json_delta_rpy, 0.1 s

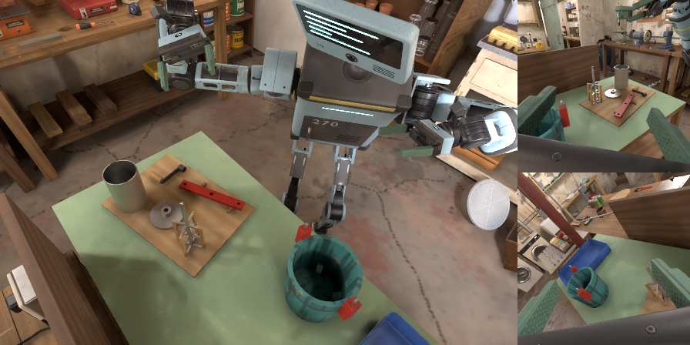R 421 -432 1308, 87 37 -33, 25 -90 -35, 110. L 396 92 1192, 29 -95 -9, -93 -26 -27, 110. Base. Camera 1028 -171 1714, -65 -8 -75, -18 98 5

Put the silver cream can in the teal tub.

{"right": {"position": {"x": 9.2, "y": -15.0, "z": -10.6}, "rotation": {"roll": -1.3, "pitch": 2.5, "yaw": -2.6}}}
